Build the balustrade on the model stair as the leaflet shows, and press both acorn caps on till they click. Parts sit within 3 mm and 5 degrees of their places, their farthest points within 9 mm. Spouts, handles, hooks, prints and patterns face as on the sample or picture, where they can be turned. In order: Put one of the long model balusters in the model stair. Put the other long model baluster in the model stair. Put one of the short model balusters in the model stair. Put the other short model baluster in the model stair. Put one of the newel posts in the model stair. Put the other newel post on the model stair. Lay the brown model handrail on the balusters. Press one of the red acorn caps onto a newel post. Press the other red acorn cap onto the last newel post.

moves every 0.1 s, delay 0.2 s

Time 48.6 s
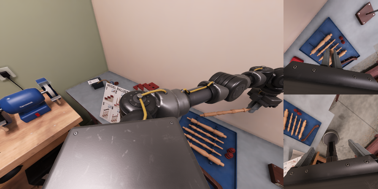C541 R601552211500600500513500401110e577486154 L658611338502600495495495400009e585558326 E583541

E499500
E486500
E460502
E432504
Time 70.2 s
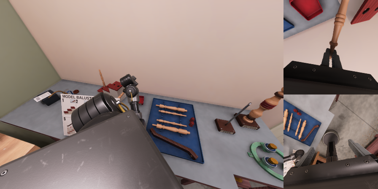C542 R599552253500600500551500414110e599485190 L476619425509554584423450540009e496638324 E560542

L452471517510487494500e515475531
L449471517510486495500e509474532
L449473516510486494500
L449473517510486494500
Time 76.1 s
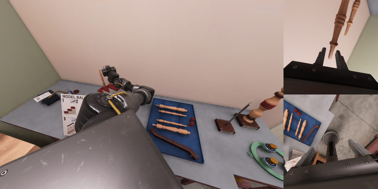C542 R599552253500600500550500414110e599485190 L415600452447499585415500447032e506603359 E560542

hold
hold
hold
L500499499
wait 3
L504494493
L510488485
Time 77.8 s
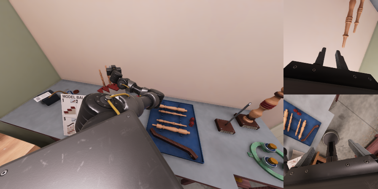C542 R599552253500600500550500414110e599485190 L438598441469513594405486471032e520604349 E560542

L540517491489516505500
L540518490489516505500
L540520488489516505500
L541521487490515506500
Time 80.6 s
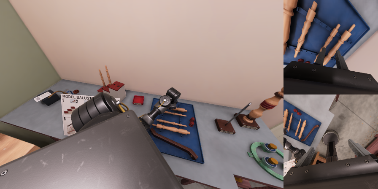C542 R599552253500600500550500414110e599485190 L564662378509596525493475597032e500637322 E560542

L540514465492510513500
L538513463492510514500
L533511464493510514500
L528509466493509513500
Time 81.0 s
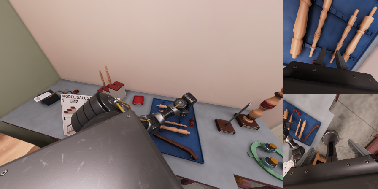C542 R599552253500600500551500414110e599485190 L580669364492599514510487599032e516630322 E560542

L520508471494507510500
L514507476495505508500
L506507485497503505500
L503508492498502503500
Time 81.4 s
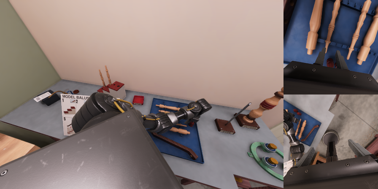C542 R599552253500600500551500414110e599485190 L589672353479597508521497598032e527623320 E560542

hold
hold
L499500500
hold
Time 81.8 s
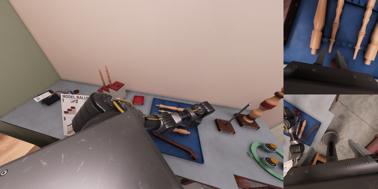C542 R599552253500600500551500414110e599485190 L590675350475597506524500597032e532620318 E560542

hold
L499507500
L498515501
L497521501
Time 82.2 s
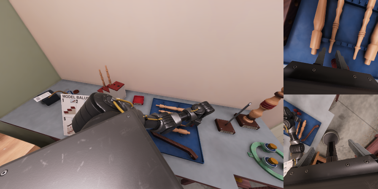C542 R599552253500600500551500414110e599485190 L590675350475597506524500597032e531620318 E560542

L497521501
L497519500
L498515500
L499510500
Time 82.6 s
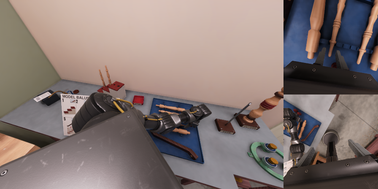C542 R599552253500600500551500414110e599485190 L589684350475597506524500597032e531621318 E560542

L499506501
L500503500
hold
L500500500
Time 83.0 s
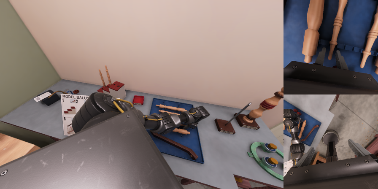C542 R599552253500600500550500414110e599485190 L588687350475597506524500597032e531621318 E560542

L499500500500500500468
hold
hold
hold
hold
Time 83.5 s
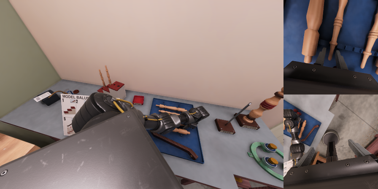C542 R599552253500600500550500414110e599485190 L588687350475597506524500597016e531621318 E560542

hold
L500499500
L500494500
L500488500
L500479500
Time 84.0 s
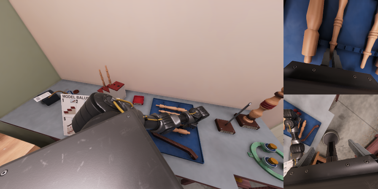C542 R599552253500600500551500414110e599485190 L588687350475597506524500597009e531621318 E560542

L500474500
L500475500
L499481500
L499490500
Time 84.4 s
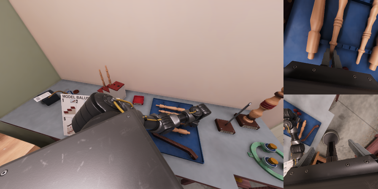C542 R599552253500600500551500414110e599485190 L588680350475597506524500597009e530622318 E560542

hold
L500500500
hold
hold
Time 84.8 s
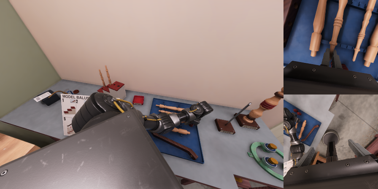C542 R599552253500600500551500414110e599485190 L588675350475597506524500597009e530622318 E560542

L496497509502499498500
L492495519503498495500
L485492530504498493500
L481489537505497491500
L476484544506496489500
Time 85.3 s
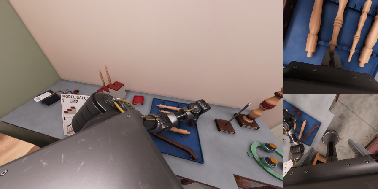C542 R599552253500600500551500414110e599485190 L586674355479597508522496597009e527623320 E560542

L473480545507496489500
L471478543507496489500e472511509
L470477541507495490500e475510507
L468476539507495490500e476509506
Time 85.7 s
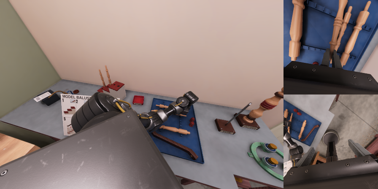C542 R599552252500600500550500414110e599485190 L575665375495598517515483597009e513630326 E560542

L467474538507495490500
L466473537507495490500
L465472536507494490500
L465471535507494491500
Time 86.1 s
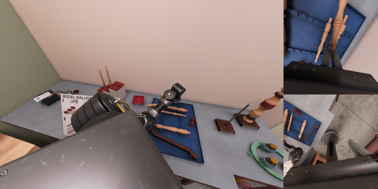C542 R599552253500600500550500414110e599485190 L561655390508596527505473596009e503633328 E560542

L466470532507495491500
L465468532507494491500
L464468531507494491500
L464468531506494492500
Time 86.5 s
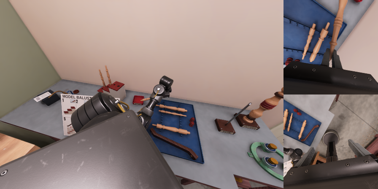C542 R599552253500600500550500414110e599485190 L547642404519591537492464593009e499634330 E560542

L464467530506493492500
L463466529506493492500e506492510
L463467528506493492500
L463466527506493492500
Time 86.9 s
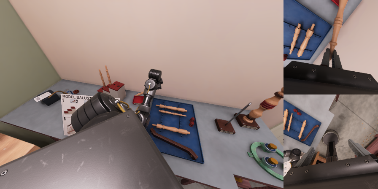C542 R599552253500600500551500414110e599485190 L532629417526585547479457588009e500631333 E560542

L462464527506493492500
L462464526506494492500
L461465525505494492500
L461466524505494492500
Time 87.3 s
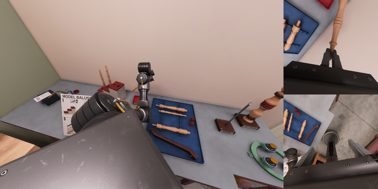C542 R599552253500600500550500414110e599485190 L516615428531577556466454582009e503625340 E560542

L460467524505494492500
L458469524505494491500
L457471524504494491500
L455472524504494490500
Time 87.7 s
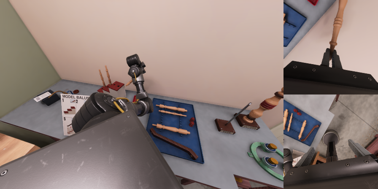C542 R599552253500600500551500414110e599485190 L499601438535569564454453576009e504615350 E560542

L453475524504494490500
L452479523504494489500
L452481523504495489500
L451484522504495489500
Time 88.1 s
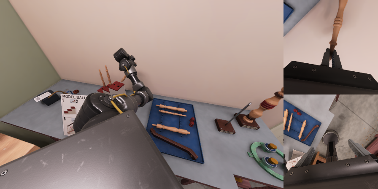C542 R599552253500600500551500414110e599485190 L480591447539559570441457569009e501603361 E560542

L450486522503495489500
L448489521503495488500
L447491521504495488500
L446495518504495488500
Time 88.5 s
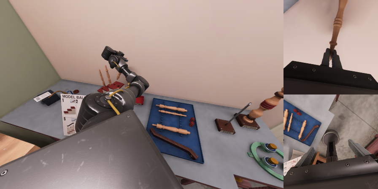C542 R599552253500600500551500414110e599485190 L460585457544549575431465563009e492589371 E560542

L446498515503495488500
L444502512502494488500
L444505508501494488500
L444510503500494487500
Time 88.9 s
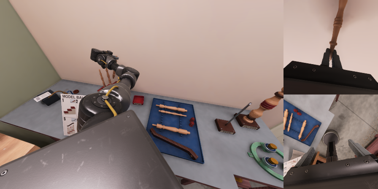C542 R599552252500600500551500414110e599485190 L438584463546537581421475557009e476578376 E560542

L446514498499494487500
L452520494499494488500
L460523490498495490500
L472524489498497492500
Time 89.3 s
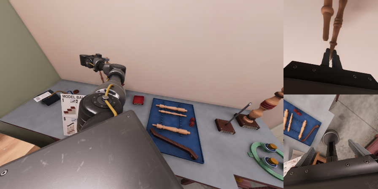C542 R599552252500600500551500414110e599485190 L418589464546529584415489551009e461575377 E560542

L481523489498499494500
L490520492
L494514494499500498500
L498508497
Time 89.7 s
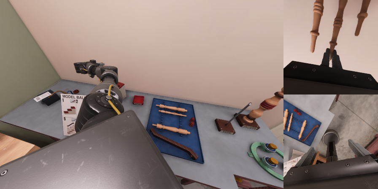C542 R599552253500600500550500414110e599485190 L407600459546525585412499548009e449577374 E560542

hold
L501500500
hold
hold
hold
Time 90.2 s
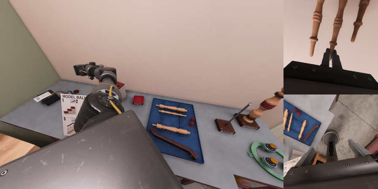C542 R599552253500600500550500414110e599485190 L406602459546525585412501548009e448578373 E560542

hold
L500501500
L500502500500500501500
L500503500
L501503500
L501504500
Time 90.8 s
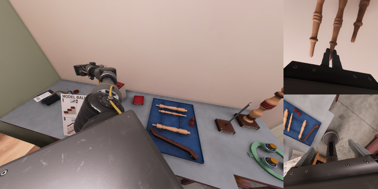C542 R599552253500600500551500414110e599485190 L406602459546526585412500548009e448578373 E560542

L500505500
L500506500
L500505499
L500506499499500501500
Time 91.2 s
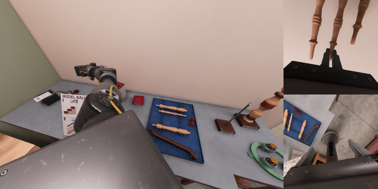C542 R599552253500600500551500414110e599485190 L406604459546526585412500548009e447579373 E560542

L500506499
L500506500
L500507500
L499508501
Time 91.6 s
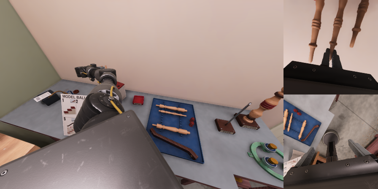C542 R599552253500600500550500414110e599485190 L406606459546526585412499548009e447580373 E560542

L499508501
L499507500
L500507500
L500508500
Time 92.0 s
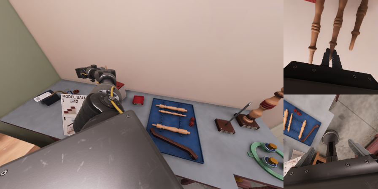C542 R599552253500600500551500414110e599485190 L406609459546526585412500548009e446581372 E560542

L500508500
L500508500
L500510501497500501500
L500513502
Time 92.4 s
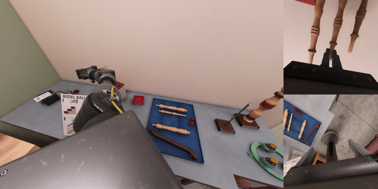C542 R599552253500600500550500414110e599485191 L406610459546525585412499548009e445581373 E560542

L500515504
hold
hold
L501515506496500501500
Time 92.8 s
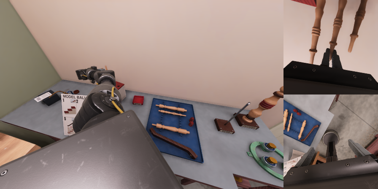C542 R599552253500600500550501414110e598485192 L405610459546525585412499548009e444582374 E560542

hold
L501515506
L501513506497500500500
L501510506
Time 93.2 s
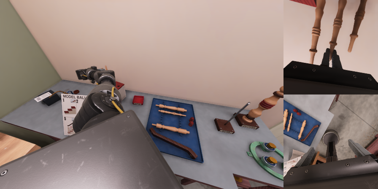C542 R599552253500600500551501414110e598485192 L405610459546526585412499548009e444582374 E560542

L501506506498500500500
L501503505499500499500
L501501504
hold
L502500501501500500523
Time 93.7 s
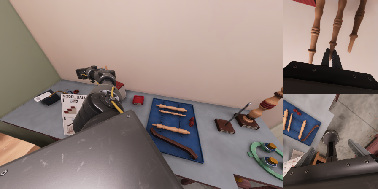C542 R599552253500600500551500414110e599485190 L406610458546527585412500547009e446581372 E560542

hold
hold
hold
hold
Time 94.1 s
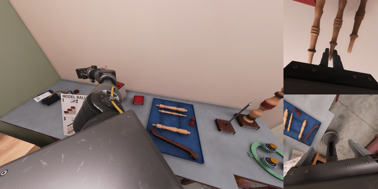C542 R599552253500600500550500414110e599485190 L407610459546527585412500548028e447581372 E560542

hold
hold
hold
hold
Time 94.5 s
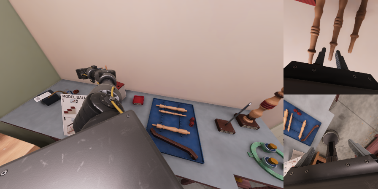C542 R599552253500600500550500414110e599485190 L407610459546527585412500547032e447581372 E560542

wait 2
L496493493
L493485485
L494481476499500502500
L501484470498499505500
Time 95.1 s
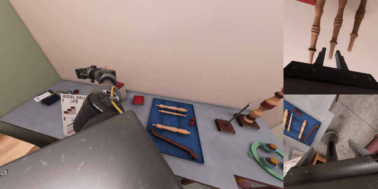C542 R599552252500600500550500414110e599485190 L405608457546527585412500547032e447581372 E560542

L514492466498499509500
L529501466497499512500e550519501
L542508469496500514500e558520498
L550512474496501514500e560524492
